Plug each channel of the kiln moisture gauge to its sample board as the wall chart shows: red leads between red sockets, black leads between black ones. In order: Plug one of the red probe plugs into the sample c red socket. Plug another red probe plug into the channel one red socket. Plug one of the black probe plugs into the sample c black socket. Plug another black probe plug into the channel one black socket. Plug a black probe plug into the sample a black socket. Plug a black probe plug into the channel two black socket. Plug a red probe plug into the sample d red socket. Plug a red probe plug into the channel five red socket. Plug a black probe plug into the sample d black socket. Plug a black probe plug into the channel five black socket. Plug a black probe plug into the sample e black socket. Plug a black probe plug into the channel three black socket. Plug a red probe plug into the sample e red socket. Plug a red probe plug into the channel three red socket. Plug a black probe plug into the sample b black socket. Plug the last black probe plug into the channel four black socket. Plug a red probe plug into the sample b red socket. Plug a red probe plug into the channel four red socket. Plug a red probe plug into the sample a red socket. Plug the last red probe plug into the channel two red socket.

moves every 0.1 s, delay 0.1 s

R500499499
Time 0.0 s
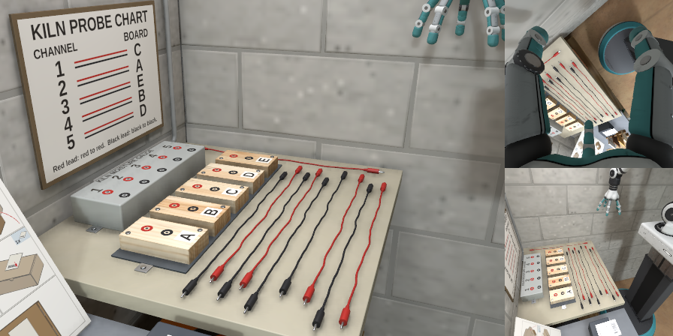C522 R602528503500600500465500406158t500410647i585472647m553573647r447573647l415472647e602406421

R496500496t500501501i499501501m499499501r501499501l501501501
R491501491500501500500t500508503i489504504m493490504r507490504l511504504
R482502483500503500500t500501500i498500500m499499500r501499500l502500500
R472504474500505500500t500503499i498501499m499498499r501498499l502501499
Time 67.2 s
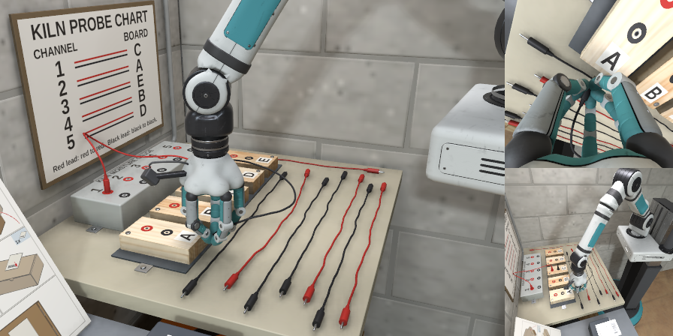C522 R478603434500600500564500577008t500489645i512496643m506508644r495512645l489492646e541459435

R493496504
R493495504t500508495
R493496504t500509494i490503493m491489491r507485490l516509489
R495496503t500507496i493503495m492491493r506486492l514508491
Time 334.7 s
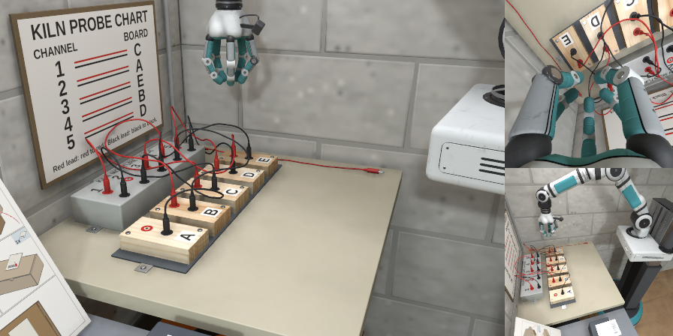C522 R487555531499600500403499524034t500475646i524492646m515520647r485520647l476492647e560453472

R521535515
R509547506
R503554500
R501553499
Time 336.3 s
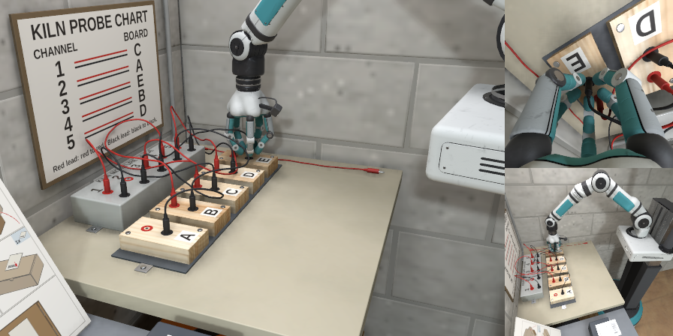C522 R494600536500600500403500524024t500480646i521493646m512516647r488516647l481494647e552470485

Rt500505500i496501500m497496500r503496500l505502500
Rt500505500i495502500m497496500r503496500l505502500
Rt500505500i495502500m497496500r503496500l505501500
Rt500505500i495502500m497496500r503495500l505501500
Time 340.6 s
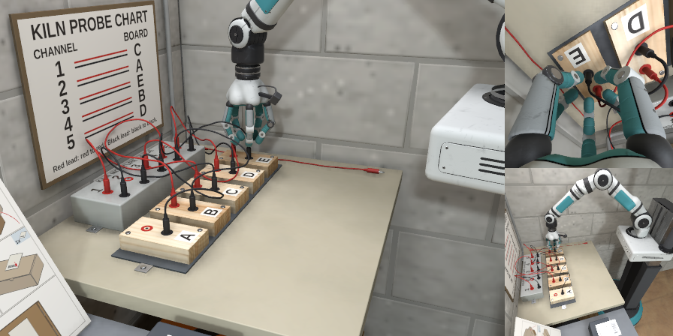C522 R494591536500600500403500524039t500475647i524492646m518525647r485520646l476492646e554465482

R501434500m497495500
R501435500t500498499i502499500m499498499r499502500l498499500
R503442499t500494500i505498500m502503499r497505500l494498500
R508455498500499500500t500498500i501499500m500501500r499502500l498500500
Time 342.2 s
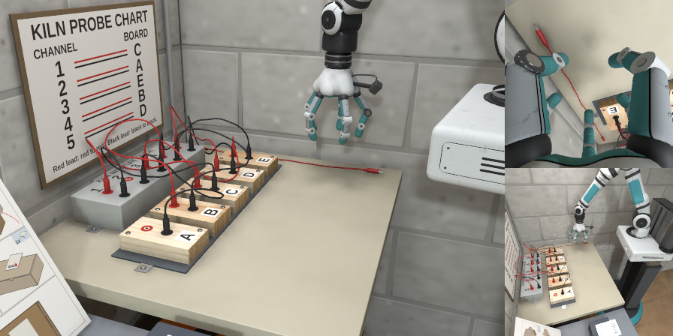C522 R550588520499600500400499510103t500440647i556482646m535548647r465548647l444481647e583442473

R540529488500498500500
R527527492501498500500
R514521496
R504513499500500499500
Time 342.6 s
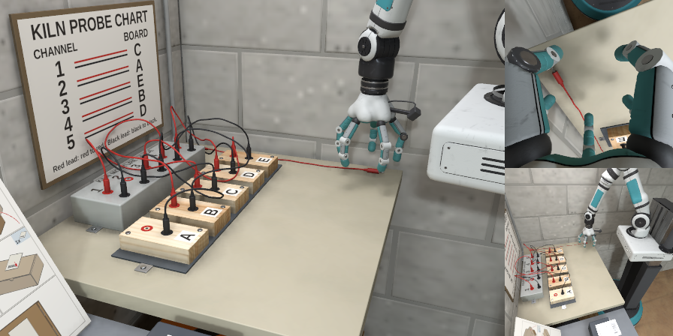C522 R565599516499600500400499507118t500433647i564479646m539554647r461554647l436479647e585444478

R501506500
hold
hold
hold
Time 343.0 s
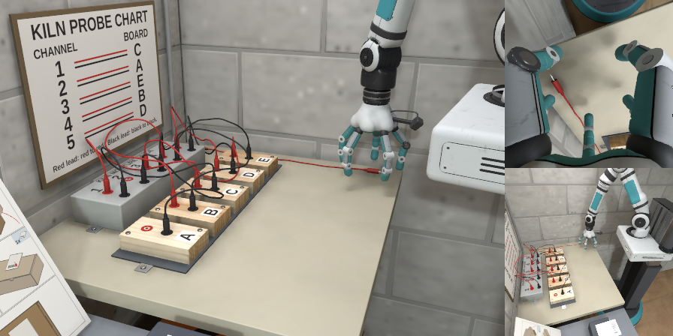C522 R566603516500600500400500506119t500433647i564479646m540554647r460554647l436479647e583447481

R501503502
R502507504
R503509505
R503510504
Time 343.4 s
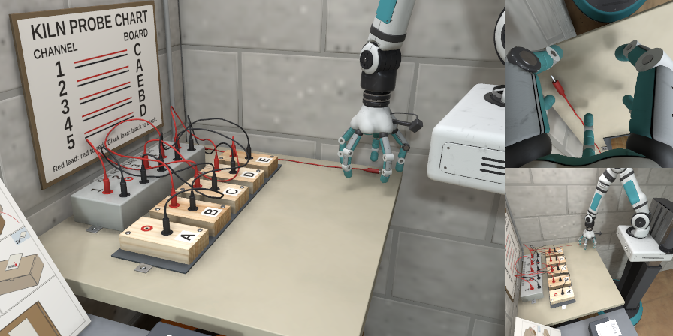C522 R566605517500600500400500507119t500433647i564479646m540554647r460554647l436479647e583448483

R502510502
R500509499
R499506496
R498504492
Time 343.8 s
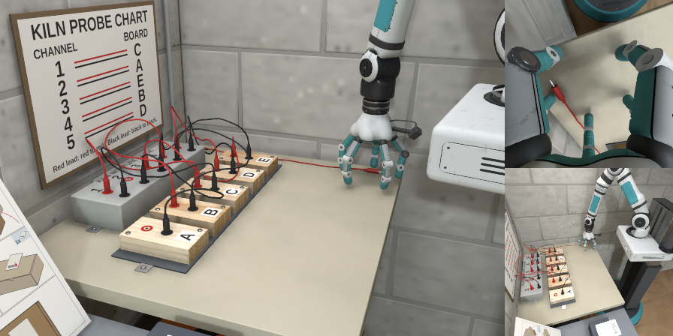C522 R566610518500600500400500507119t500433647i564479646m540554647r460554647l436479647e582451487

R497502488
R496500486
R496499486l504502501
R496496488t500504500i498501500m499499500r501499500l502501501
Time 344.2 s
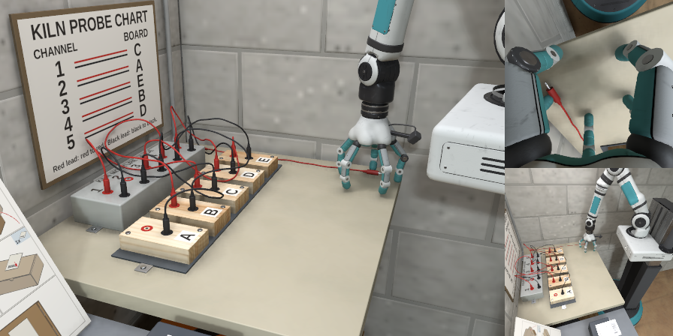C522 R565610513500600501400500507119t500433647i564479646m540554647r460554647l433478646e580451486

R498490493t500506500i495502500m497496500r503496500
R500486498500499500500t500507500i493502500m496495500r504495500
R501486504500494500500t500508500i491502500m495493500r505493500
R500487510500488500500t500507500i490503500m494492500r506492500
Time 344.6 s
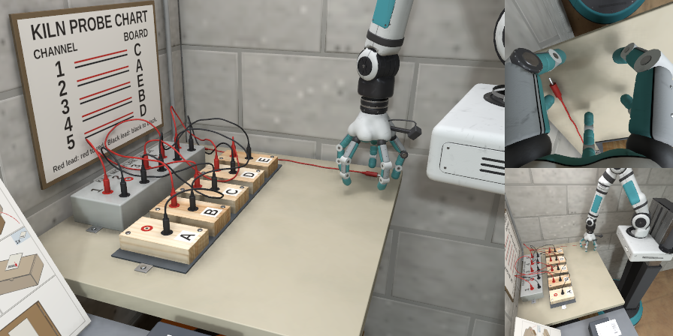C522 R564605511500600501400500503105t500441647i557481646m536550647r464549647l435479647e581447481

R500490515499482500500t500505500i490503500m493491500r506491500
R500492519499478500500t500505500i489504500m493491500r507491500
R500493520500477500500t500507500i489504500m493491500r507491500
R500493519500478501500t500509500i489504500m493490500r507490500
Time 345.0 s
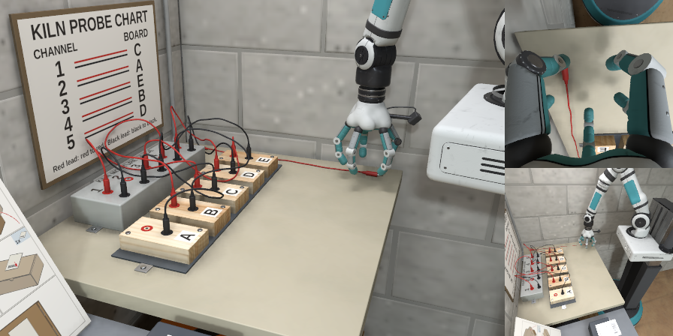C522 R563602518500600500403500476086t500447647i547485646m529540647r471540647l435479647e583447481

R500494516500481500500t500510500i489504500m493490500r507490500
R500495513501485500500t500511500i489503500m493490500r507490500
R500497507500491500500t500511500i489503500m493490500r507491500
Rt500511500i489503500m493490500r507491500
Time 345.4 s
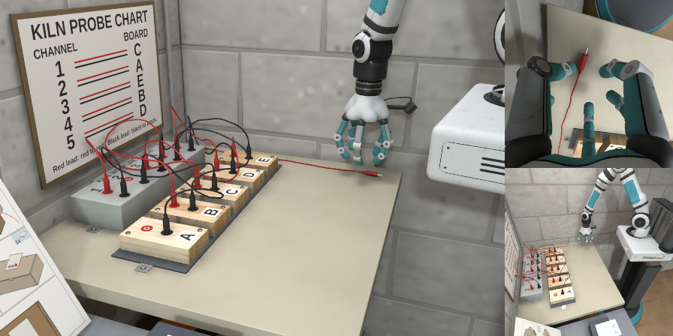C522 R563600525500600500412500452058t500460647i534489647m521529647r479529647l435479647e584447482

Rt500511500i495502500m497495500r503495500
Rt500505500i495502500m497496500r503495500
Rt500505500
Rt500503499i495502498m497495498r503496498l505502500
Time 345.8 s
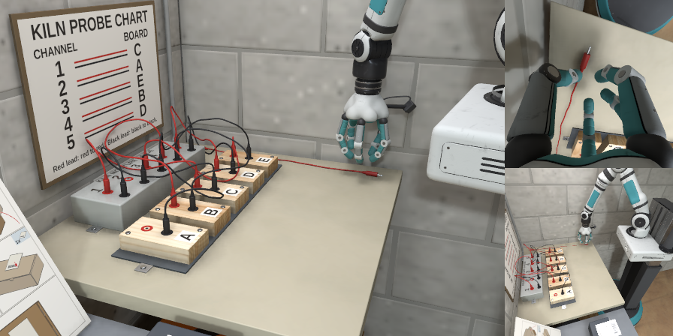C522 R563600525500600500413500451039t500471647i526492647m516522647r484522647l435479647e584447482

Rt500513494i483505491m489485491r511486491l520507499
Rt500502500i500500501m500501500r500501500l501500500
Rm503504502r497504502l499499499
Ri508497504r495507504l498499500
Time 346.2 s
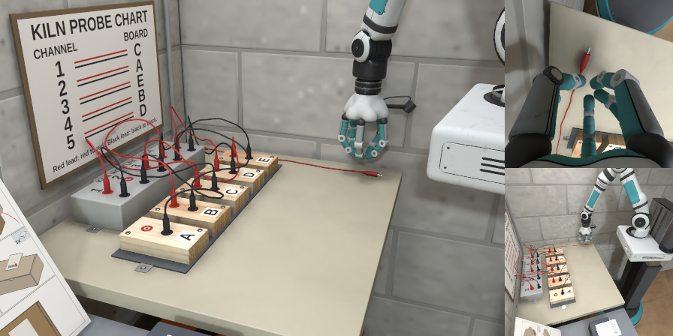C522 R563600525500600500413500451028t500476646i520493646m512517645r488517645l442481647e584447482

Rl505502500
Rl509503500
Ri501500500l510503500
Rl511503500
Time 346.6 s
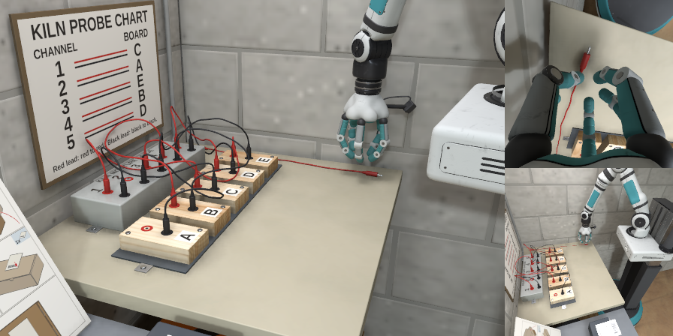C522 R563600525500600500413500451034t500475647i523492647m514520646r486520646l447483647e584447482

Rl511504500
Rl512504500
Rl512504500
Rl511504500
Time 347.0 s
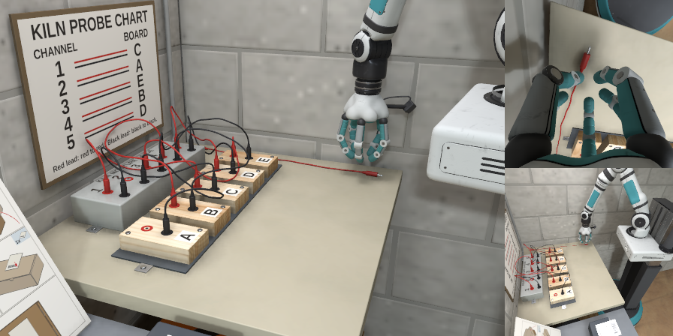C522 R563600525500600500413500451034t500475647i524492647m514520646r486520646l461487647e584447482

Rl511504500
Rt500501500i498501500m499499500r501499500l509503500
Rt500511495i485505493m491488493r509488493l513504494
Rt500499500i501500500m500501500r499500500l504501499
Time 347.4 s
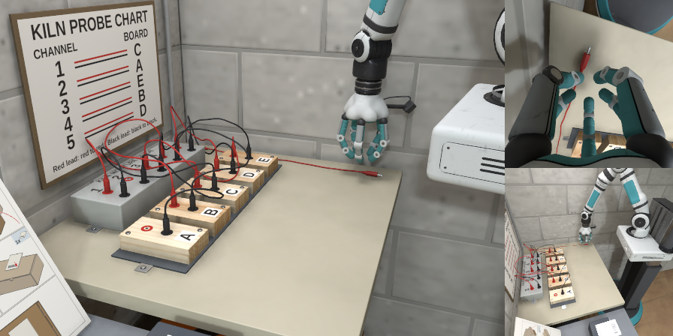C522 R563600525500600500413500451027t500478645i520494645m512517645r488517645l475492646e584447482

Rt500497501i504499501l501500501
Rr495506503
Rt500496501i505498501m503504502r497505501l498499501
Rt500494500i506498501m504505501r497506501l495498500
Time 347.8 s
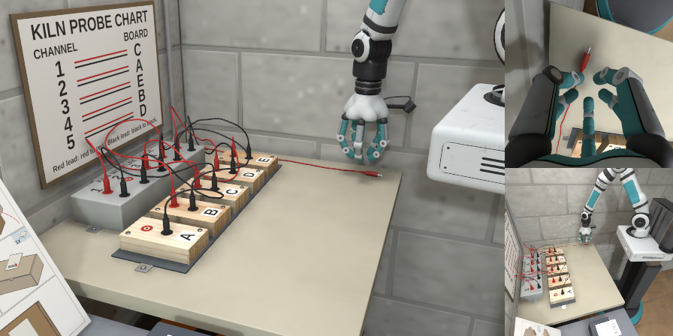C522 R563600525500600500413500451033t500475646i523493646m514520646r485519646l476492647e584447482

Rt500495500
Rr498503500
Rt500502500i498501500m499498500r501498500l502501500
Rt500501499i498501499m499498499r501498499l501501499
Rt500508497i488504495m493490495r507490495l511504495
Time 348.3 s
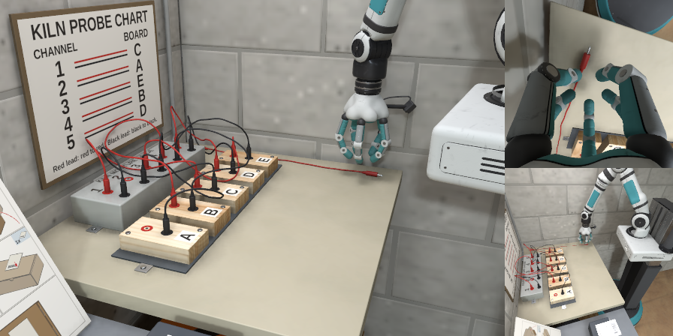C522 R563600525500600500413500451043t500470646i528491647m517524647r483524647l472491646e584447482

Rt500501500i498500500m499499500r500499500l501500500
Rt500501501i501499501r499500501l500500501
Rt500508497i488504495m493490495r507490495l511503496
Rt500499501i501500501m501501501r499501501l498499501
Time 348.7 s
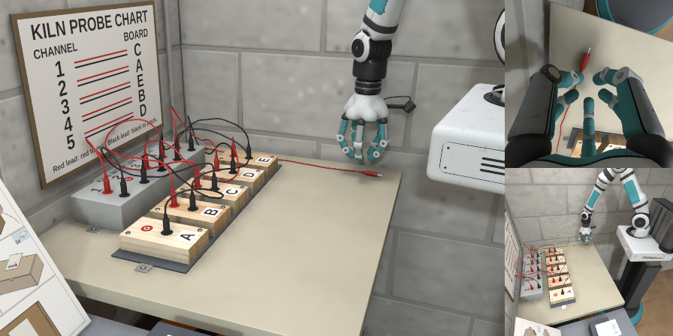C522 R563600525500600500413500451034t500474646i523492646m514520646r485520645l476492645e584447482

Rt500501500i499501500m499499500r501500500l501500500
Rt500497502i507498503m504506503r496505503l495498503
Rt500499501r498503502
hold
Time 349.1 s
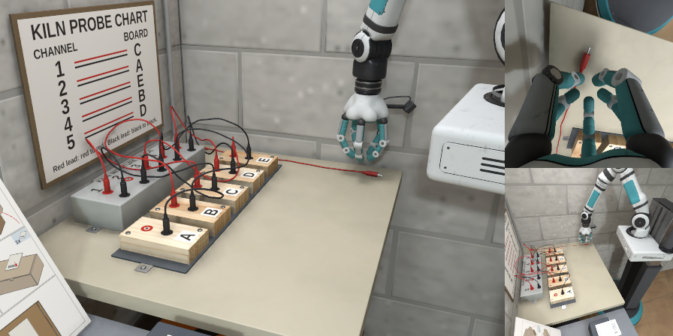C522 R563600525500600500413500451031t500476646i522493646m513519646r486519645l477492646e584447482

hold
R504504500500496500500
R508509501500491500500
R511513502500488500500
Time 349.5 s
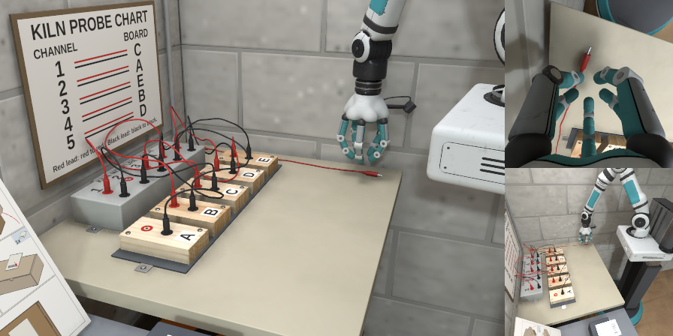C522 R564601525500600499415500447034t500475646i524493646m515520646r485520647l477492646e584448484

R513514502501486500500
R512515502501487500500
R510513501500489500500
R506511500
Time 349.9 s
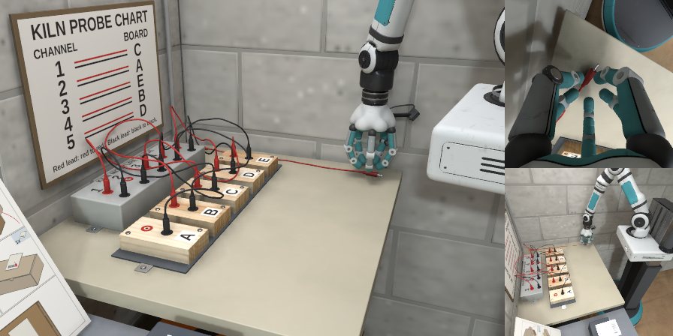C522 R568607526500600500425500433034t500475646i524493646m515520646r485520647l477492646e584451488

R502509500
R500507499
R500506500
Ri501499502
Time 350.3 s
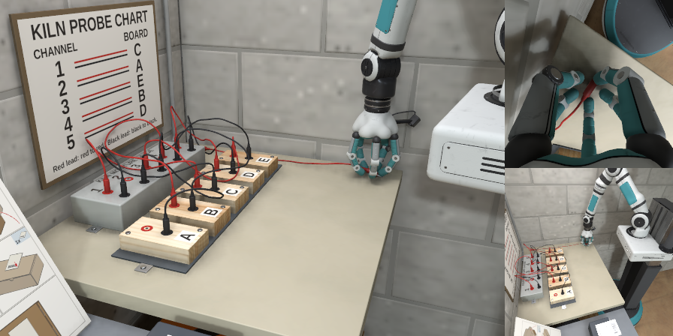C522 R570611526501600499429500430034t500475646i523493645m515520646r485520647l477492646e584454491

Rt500501500i502499502m500499500r501499500l501501500
R498505500500500499500t500505500i499500502m498496500r503496500l504502500
R498505501499500498500t500508500i496501502m495494500r505493500l507503500
R498506501498500497500t500510500i493502502m494492500r506491500l510503500
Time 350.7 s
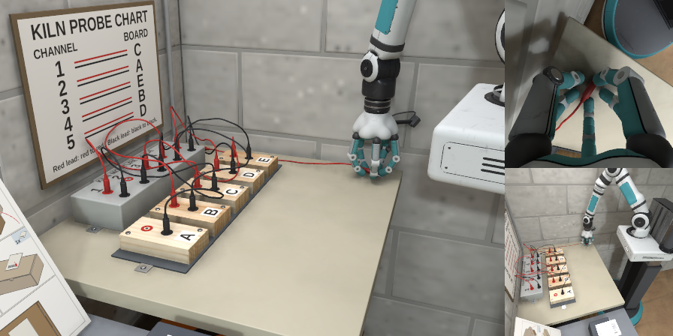C522 R570611526503600499429501429029t500478647i522493644m514518646r487518647l479493646e583455492

R498506501498500496500t500505500i504499502m497496500r503495500l505501500
R498507501498500496500t500505500m497496500r500500499l501500500
R499508500498500496500t500502499i497501499m498498498r503495497l504502497
Rt500506496i489504496m494492494r506489494l510505494
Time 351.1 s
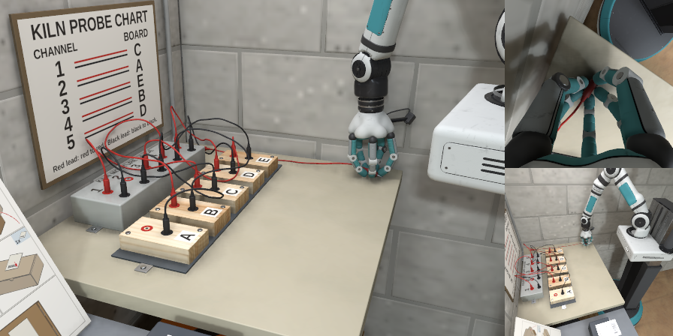C522 R569611526510599495429503429015t500486647i524492646m509513647r491515646l485494646e580456492

R502506499t500510493i481506492m491487490r511483490l517507490
Rt500513491i477508488m489484487r513481486l521508486
Rt500512493i478507489m490485489l519508487
hold
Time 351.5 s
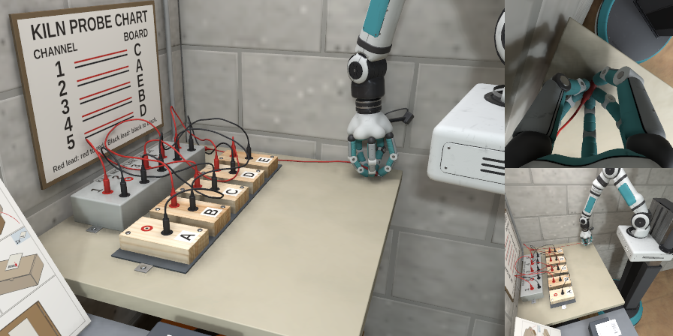C522 R570612526512599494430504429009t500489644i522493645m506510644r494512645l488494645e580457493

Rr510483487l517508488
hold
hold
R499501501501500503500
R497496501502500504500
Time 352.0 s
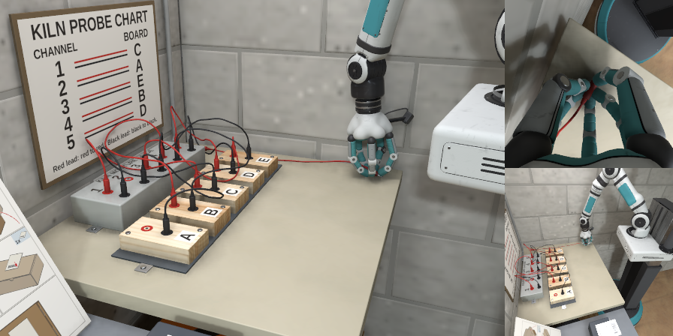C522 R569611526511599494430504429008t500489644i521493644m506510644r494512645l488494645e580456493

R494487500503502506500
R490478497504505507500
R484475488504509506500t500509494i491503496m493488491r508489492l512505492
R479476480503514505500t500507496i495501498m494490493r506495496l508502495
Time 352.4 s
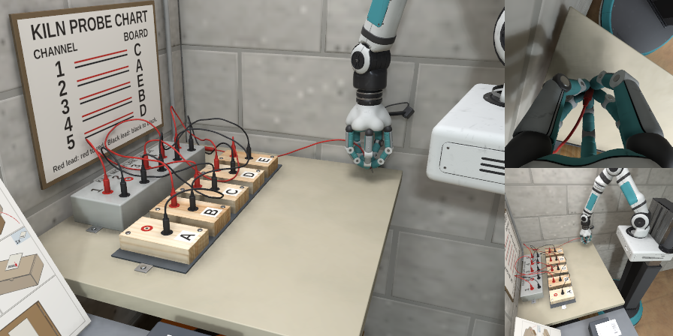C522 R566605526504600498426502433006t500489644i515495643m506510644r494507643l491497643e582452488

R476485470502519503500
R476494461500524502500t500509494i492502496m492488491r508493494l510502494
R476499458500525501500t500511493i490503495m491487490r509491493l512503493
R476499457500526500500t500513492i488504493m489485488r511490491l514503491
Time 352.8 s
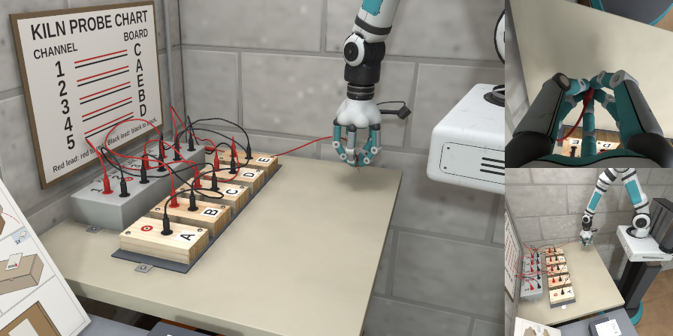C522 R553600509500600500407500463006t500488644i515495644m506510644r494508643l490496643e578445475

R476499457499526500500
R476500457499526501500
R476500457500526501500
R476499457500525501500
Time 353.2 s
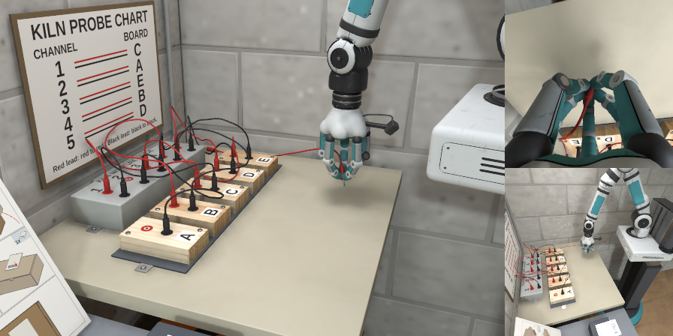C522 R544600493500600500400500497006t500488644i515495644m506510644r494508643l491497643e573443468

R478499456499522501500m489485487r511491492l514502491
R480500455499518500500
R482500455499513500500
R484499454499508501500
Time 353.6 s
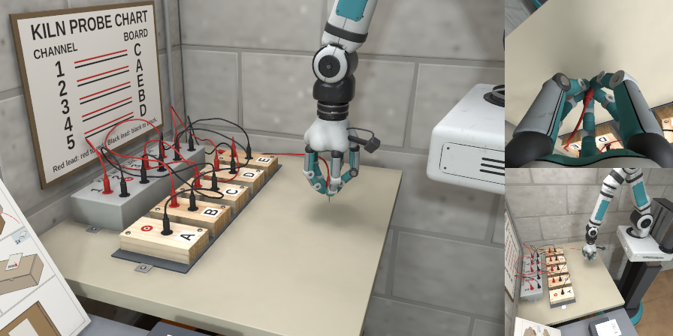C522 R534600473501600501404500528006t500488644i515495644m506510644r494507644l491496643e567443457

R485499453499507501500
R485499453499507501500m488485487r511493492l514501491
R485500453499506500500
R487500453499504500500
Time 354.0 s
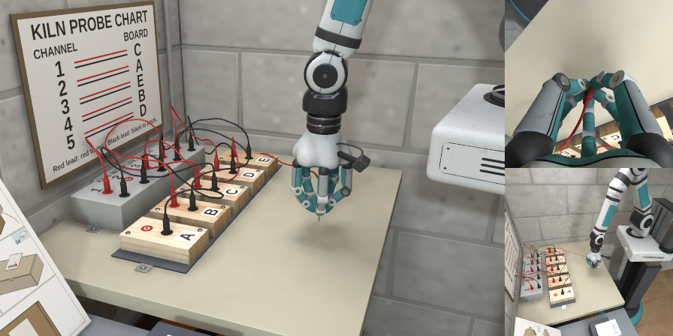C522 R526600453500600501408500538006t500488644i515495644m506510644r494507644l491496643e564442446

R492499453
R497499452
R500499451499499501500
R500499450499498500500t499513492i489503494r512494493l514500492
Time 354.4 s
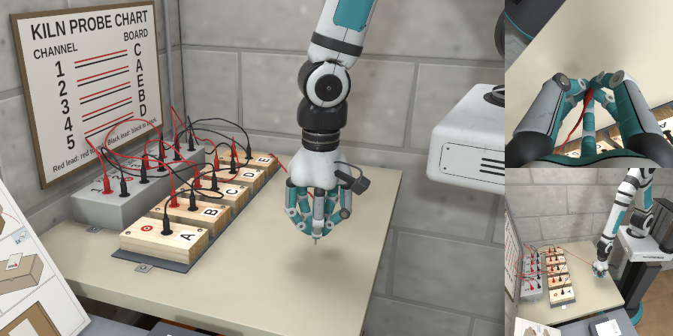C522 R523600429500600501408500540006t500488644i515495644m506510644r494508644l491496643e562443432

R500499450499498500500
R501500451499498500500
R501500451499497500500
R501499451
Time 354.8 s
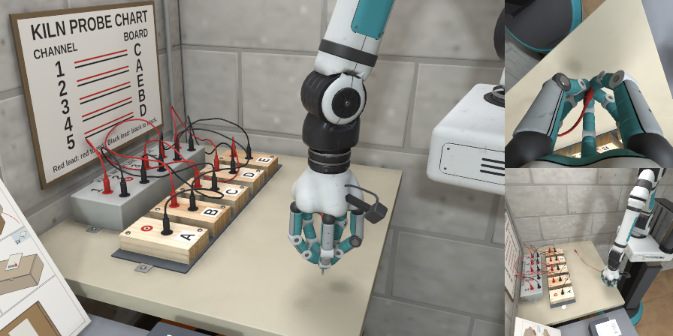C522 R523600407500600501407500537006t500488644i515495644m506510644r494508644l491496644e562444420

R500499451499498500500
R500500453t499513491m487485487r513495493
R496500464499504500500
R491499480499511500500
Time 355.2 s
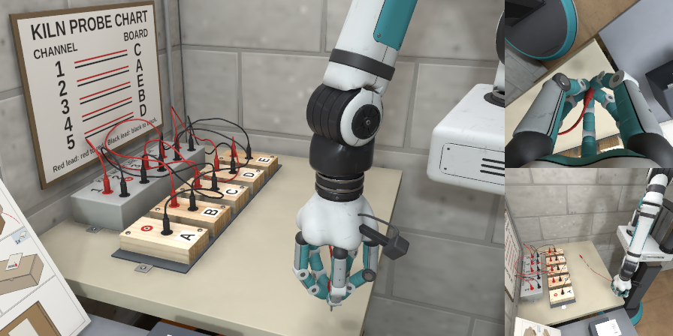C522 R523600389500600501407500537006t500488644i515495644m506510644r495508644l491496644e563446412

R483499503499522500500t499511493i492502496m489488489r511497495l512505492
R475500521499531500500t499509495i495500498m490490492r508499497l509504494
R473500530499535500500t499510494m490489491r506491493
R473500531500536500500t499511493i493501497m488487489r507488491l512503492
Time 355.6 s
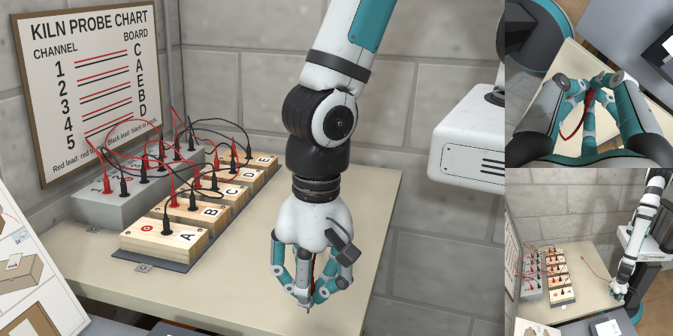C522 R514600391500600500427500568007t500489644i516495644m507511644r495509644l491498644e559448412

R473500531500536501500t499513492i491502495m487485486r509487489l514503490
R473500530500536501500t499513491i490503494m486485485r510488489l515504489
R474499530501536500500t499513491m486485486
R474499530501536500500t499513492m487486487
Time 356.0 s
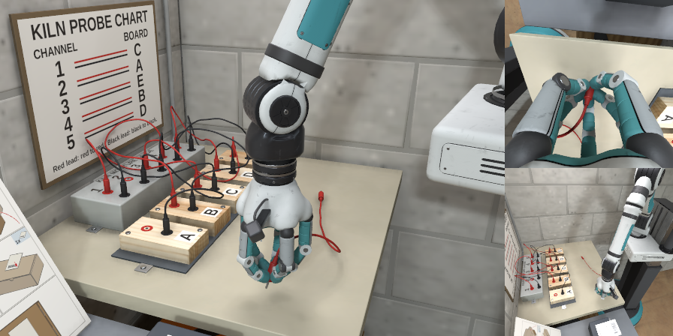C522 R500600407501600500480500598006t500489644i515495643m505510643r494507643l491497643e552451421

R474500530500536501500t499513492m487485487
R474500530500536501500t498513491m489484487l514504490
R474499530501536500500t498513491
R474500529501535500500t498513492i491502495m490484487r510488490l514505490
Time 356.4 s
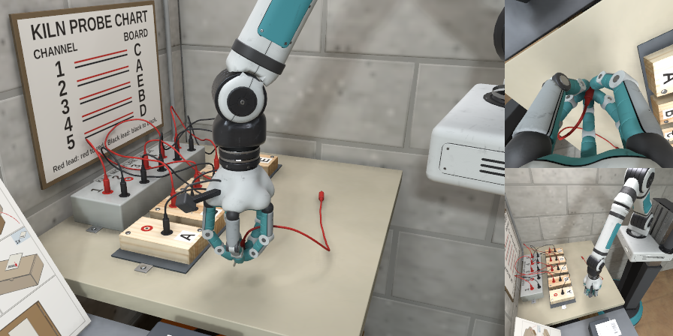C522 R490601418500600499529501596005t500489644i515495644m504511643r494507643l491496643e548453426

R475502526501529501500t498513492
R477504521500521501500t498513492m489485487
R482504514500511500500t498513491
R486502508t498511493i495501498m491487490r508490492l511505492
